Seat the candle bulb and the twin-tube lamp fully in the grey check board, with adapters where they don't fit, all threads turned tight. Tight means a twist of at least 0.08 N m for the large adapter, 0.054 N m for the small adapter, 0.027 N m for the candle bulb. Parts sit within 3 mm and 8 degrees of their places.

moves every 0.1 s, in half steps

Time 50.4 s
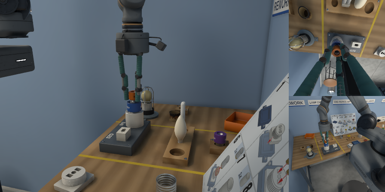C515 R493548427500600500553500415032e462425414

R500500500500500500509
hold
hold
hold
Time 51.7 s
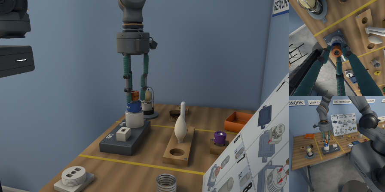C515 R493547427500600500600500506041e461426412

R500500500502390501500
R500500500503390499500
R500500500503390499500
R500500500502390501500
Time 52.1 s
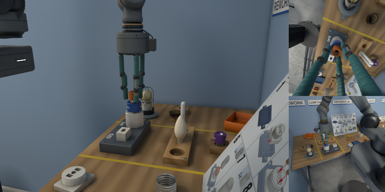C515 R493548427500600500562500578041e461426411

R500500500500390500500
R500500500500390500500
R500500500502388501500
R500500500502390501500
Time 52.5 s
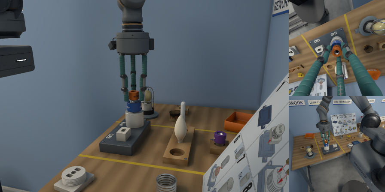C515 R493547427500600500483500599041e460427410

R500500500502390501500
R500500500502390501500
R500500500502390501500
R500500500502390501500
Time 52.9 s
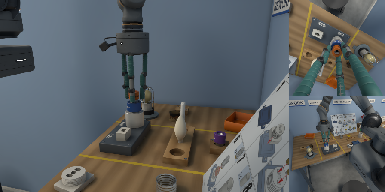C515 R493547427500600500416500554041e460428409

R500500500500390500500
R500500500500390500500
R500500500502388501500
R500500500502414501500
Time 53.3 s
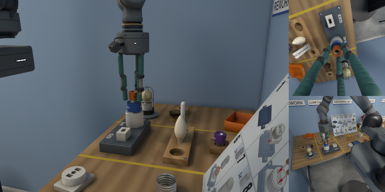C515 R493547427500600500404500473041e460428409

R500500500500460500500
R500500500500490500500
hold
R500500500500500500489
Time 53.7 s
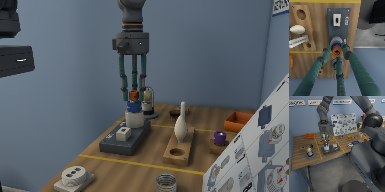C515 R493548427500600500410500456041e460428409

hold
hold
hold
hold
hold
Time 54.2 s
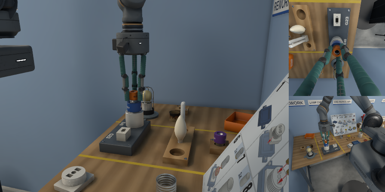C515 R493548427500600500410500456032e460428409

R500500500500526500497
R500500500498570499500
R500500500498600499500
R501500498498610499500
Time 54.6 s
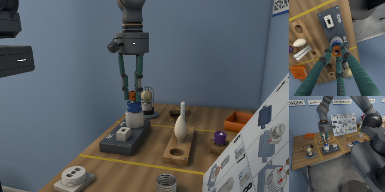C515 R493548427500600500400500499032e460428409

R501500498500610500500
R500500500500610500500
R500500500497612501500
R500500500497610501500e500502500
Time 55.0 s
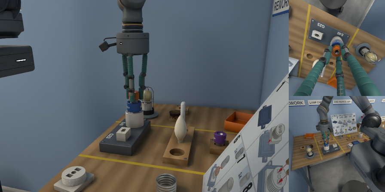C515 R493548427500600500433500574032e461427410

R500500500498610499500
R500500500498610499500
R500500500498610499500
R500500500498612499500
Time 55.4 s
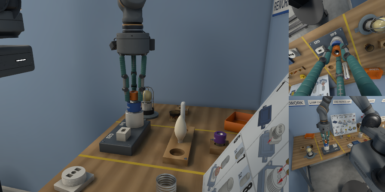C515 R493548427500600500509500600032e461427410

R500500500498612499500
R500500500498610499500
R500500500498610499500
R500500500497610501500
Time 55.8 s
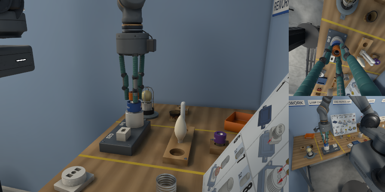C515 R493548427500600500580500559032e461427411

R501500498497610501500
R500500500498610499500
R500500500498610499500
R500500500498610499500
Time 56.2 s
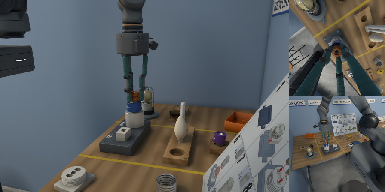C515 R493548427500600500598500480032e462426413

R501500498498610499500
R501500498498610499500
R501500498497586501500
R500500500499542502500
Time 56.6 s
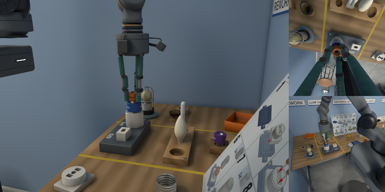C515 R493548427500600500557500418032e462425414

hold
hold
R500498500498500499509
hold
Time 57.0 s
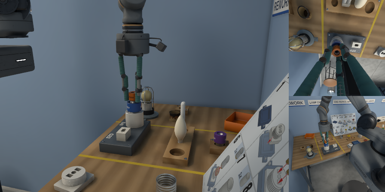C515 R493548427500600500553500415032e462425414

hold
hold
R500500500502492501500
R500500500502452501500
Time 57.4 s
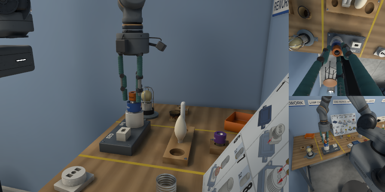C515 R493548427500600500555500416041e462425414

R501500498500412500500
R500500500500394500500
R500502500502390501500
R500502500502388501500
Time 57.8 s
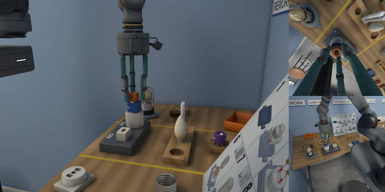C515 R493548427500600500597500475041e462426413

R500500500502390501500
R500498500502390501500
R500500500502390501500
R500500500502390501500
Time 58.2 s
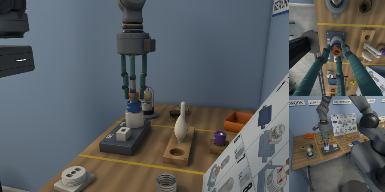C515 R493548427500600500583500555041e461427412

R500500500502390501500
R500500500502390501500
R500500500502390501500
R500500500502390501500
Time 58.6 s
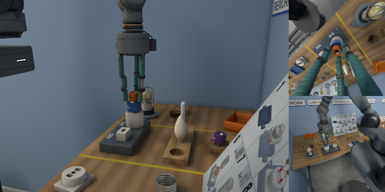C515 R493548427500600500515500599041e461427411

R500500500502388501500
R500500500502388501500
R500500500502390501500
R500500500502390501500
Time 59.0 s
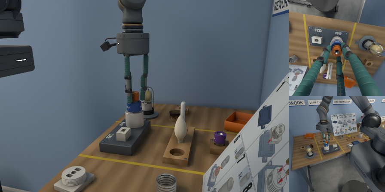C515 R493548427500600500436500577041e461428410

R500500500502390501500
R500500500502390501500
R500500500502390501500
R500500500500390500500
